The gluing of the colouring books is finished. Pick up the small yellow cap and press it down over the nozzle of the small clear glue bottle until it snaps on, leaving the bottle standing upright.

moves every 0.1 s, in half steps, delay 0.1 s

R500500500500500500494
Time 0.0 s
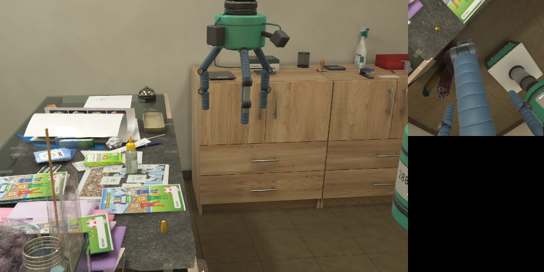C519 R518565474500600500488500599128e622427512

R494502497
R483506494500500500476
R465516490
R445526484500500500470
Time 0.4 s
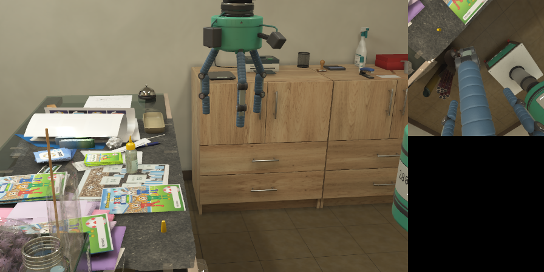C519 R516566473500600500488500599103e620428511

R430536481
R418546475500500500466
R418556475
R420564476500500502471
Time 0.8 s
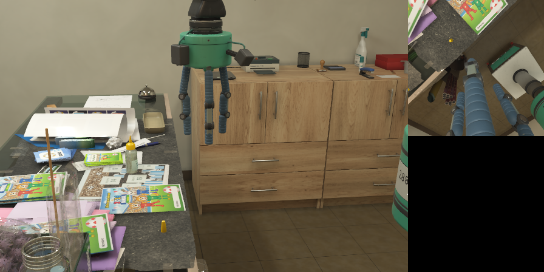C519 R500575468501600500488500599059e606436506

R428570478
R436578481
R447586484
R459588488
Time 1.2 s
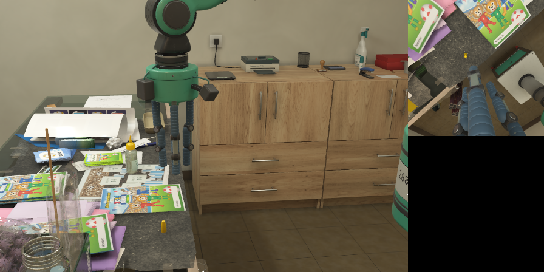C519 R485591463502600501488499599040e589450500

R473580491
R484566496
R494548499
R498534500
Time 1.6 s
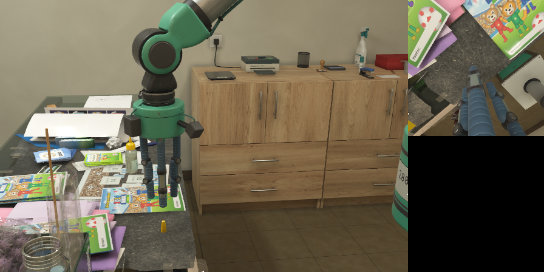C519 R479608462501600501488500599040e578461497

R500518498
hold
hold
hold
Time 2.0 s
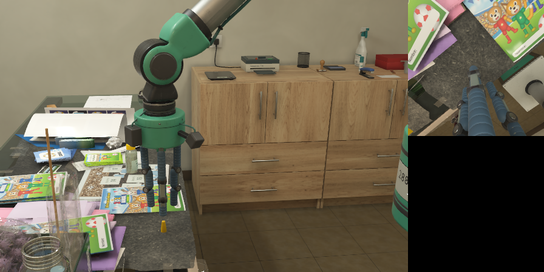C519 R479611462500600500488500599040e577463496

R500502500500500500494
R500512502
R500524502500500500485
R500538502
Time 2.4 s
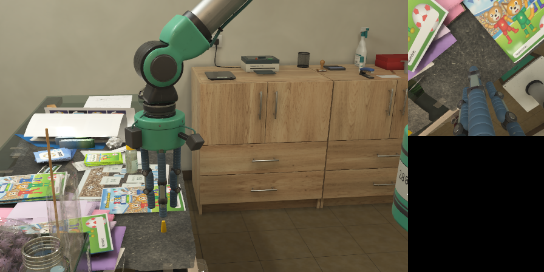C519 R479613462500600500488500599030e577463496

R502544500
R502544500
R500534500
R500522500
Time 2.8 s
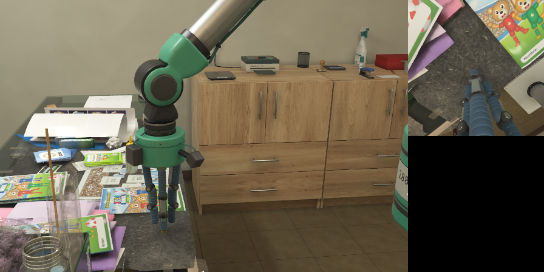C519 R479622462501600500488500599025e573468495

R502514500
hold
hold
R500498500500500502475
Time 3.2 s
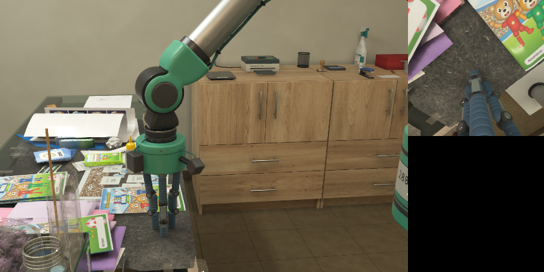C519 R479625462500600500488500599025e572469495

hold
hold
hold
hold
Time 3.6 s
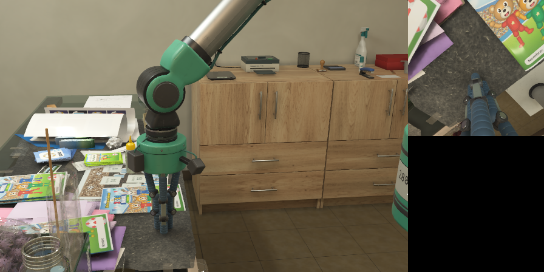C519 R479625462500600500488500599010e573469495

hold
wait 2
R500490500
R500476502
R500454502
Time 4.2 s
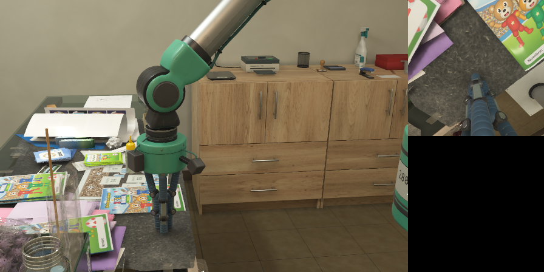C519 R479624462500600500488500599009e573469495

R498438504
R497432508500500498500
R499438510
R497452508
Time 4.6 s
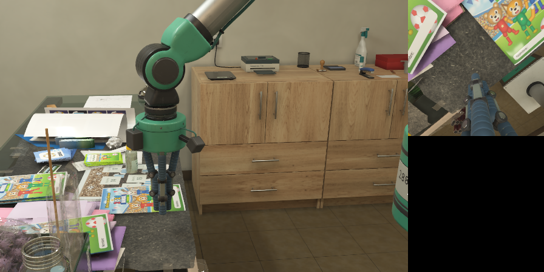C519 R479612463499600500488500599009e577463497

R497468506
R498488504
R500496502
hold
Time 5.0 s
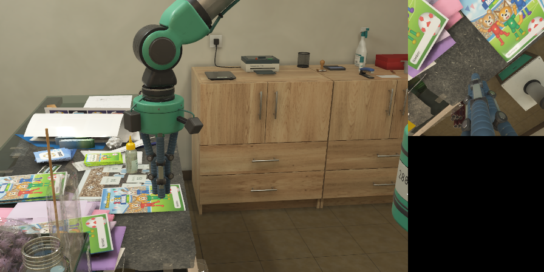C519 R479605464500600500488500599009e579460498

hold
R497488510
R492476523
R483462547
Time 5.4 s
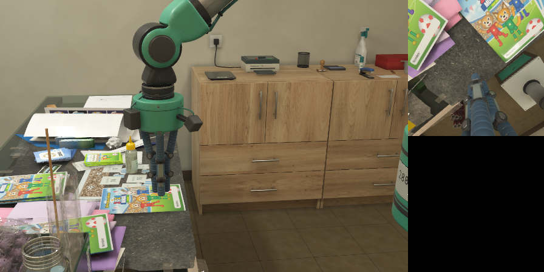C519 R478603466500600500488500599009e579459499

R475456568
R469458583
R466464593
R464472597
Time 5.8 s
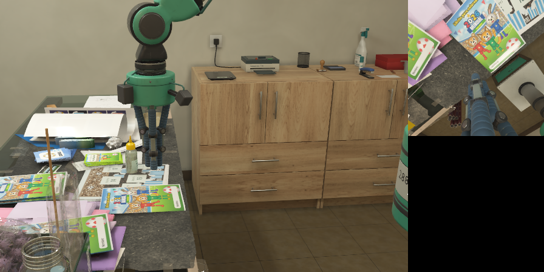C519 R472594481500600500488500599009e580456506

R464476599
R464482599
R463486601
R463490601
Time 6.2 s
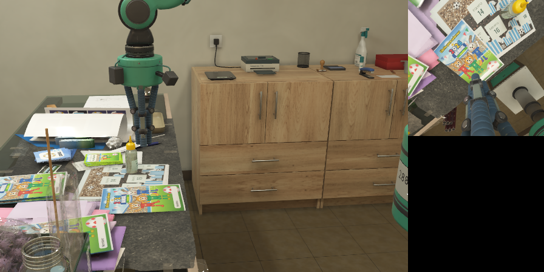C519 R464589503500600500488500599009e577457517

R461492601
R463498601
R464500599
R467504587
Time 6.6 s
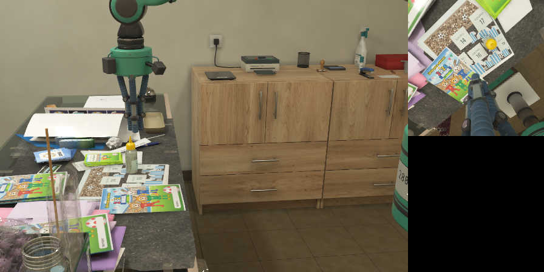C519 R456588525501600500488501599009e572460527

R474508574
R483510552
R489508533
R495504514
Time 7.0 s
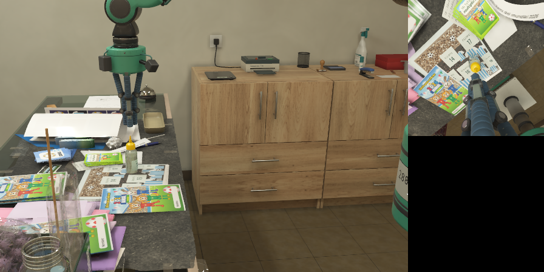C519 R450590540500600500488500599009e567465535

hold
hold
hold
R500500500
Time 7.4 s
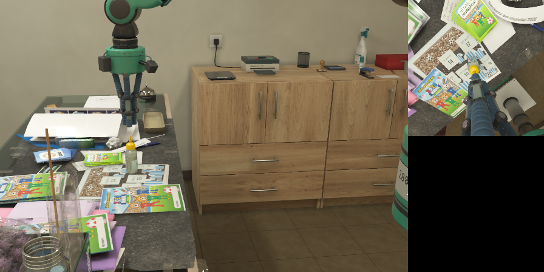C519 R450590540500600500488500599009e567466535

R500502500
R500508498
R500516498
R500522496
R502526498
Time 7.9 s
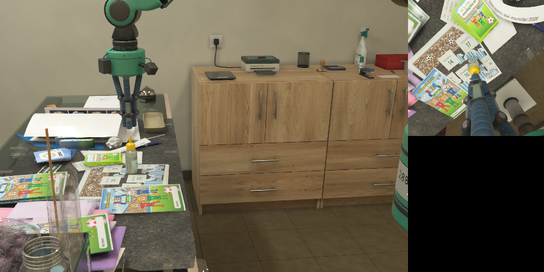C519 R450593540500600500488500599009e566467535

R502528498
R500528500
R498526500
R500522500
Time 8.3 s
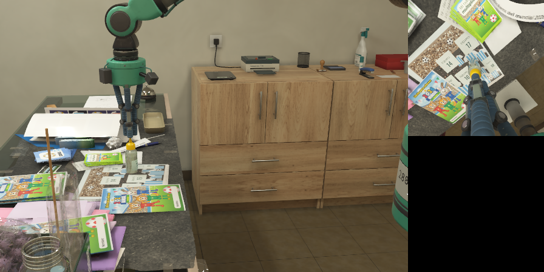C519 R450599540500600500488500599009e565469535

R500518500
R500516500
R502518500
R502520500
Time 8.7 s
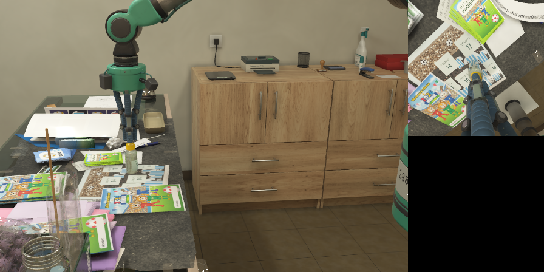C519 R450602540500600500488500599009e564470535

R502520500
R502522500
hold
R502518500
R502510498
R502500498
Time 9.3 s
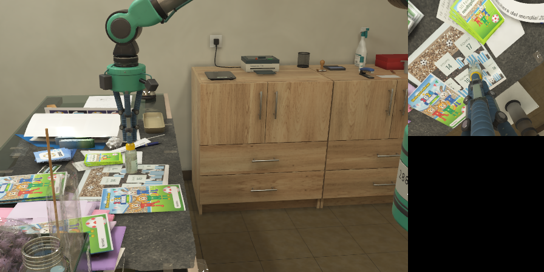C519 R450602540500600500488500599009e564470535

R502492500
R502488500
hold
hold
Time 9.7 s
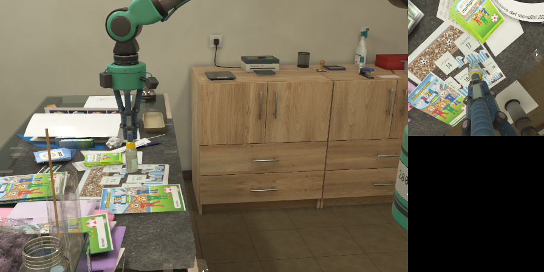C519 R450600540500600500488500599009e565470535

hold
hold
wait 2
R500504500
R500510500
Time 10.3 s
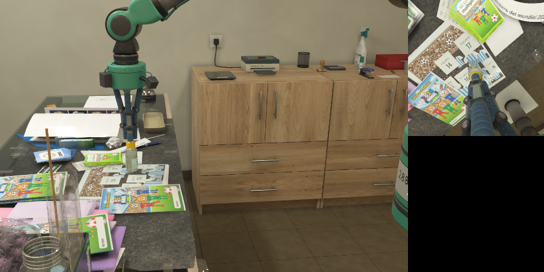C519 R450600540500600500488500599009e565469535

R500510500
R500504500500500500540
hold
hold
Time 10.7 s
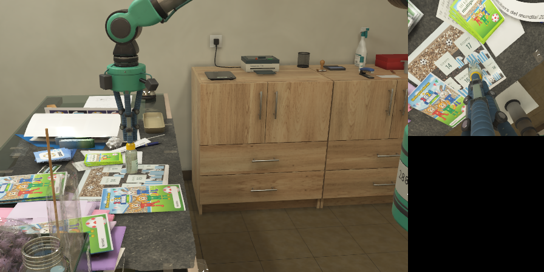C519 R450602540500600500488500599009e564470535

hold
hold
hold
hold
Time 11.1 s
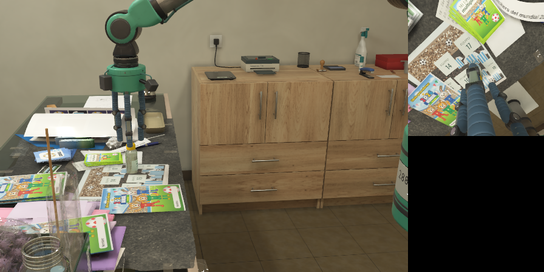C519 R450602540500600500488500599049e564470535

hold
R500498500500500500512
R500488500
R502474500500500500540
R506450501500500500540
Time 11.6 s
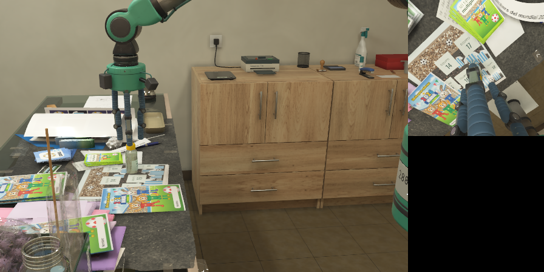C519 R450600540500600500488500599050e565469535

R510430499500500500540
R520418498500500500540
R528418499500500500538
R532430499
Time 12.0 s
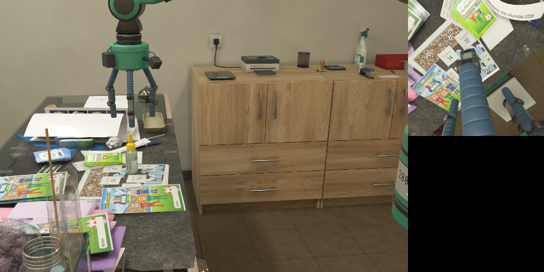C519 R454585540500600500488500599110e570463535

R532446499
R526468499
R518480500
hold
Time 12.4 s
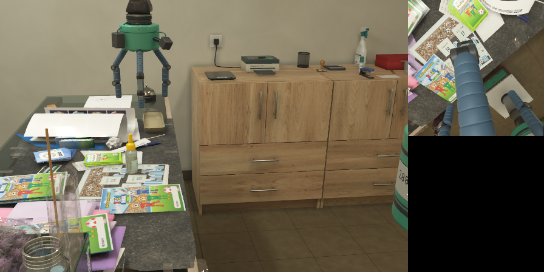C519 R460575539499600500488500599127e578454534

R502498500
hold
hold
hold
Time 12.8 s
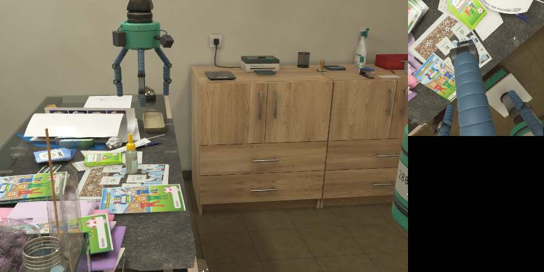C519 R460575539500600500488500599128e579453534

hold
hold
hold
hold
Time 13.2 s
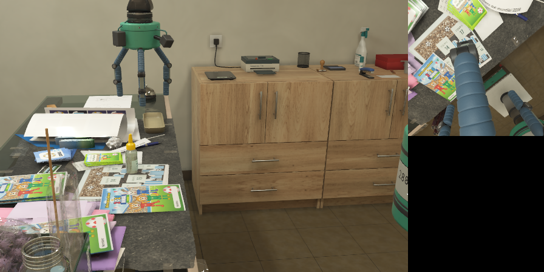C519 R460575539500600500488500599128e579453534

hold
hold
hold
hold
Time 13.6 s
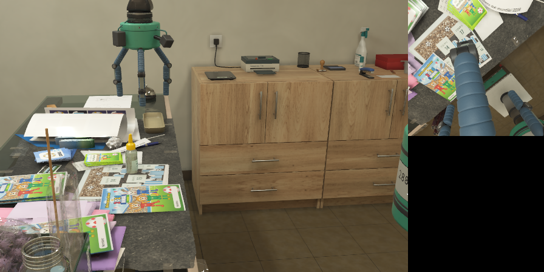C519 R460575539500600500488500599127e579453534

done
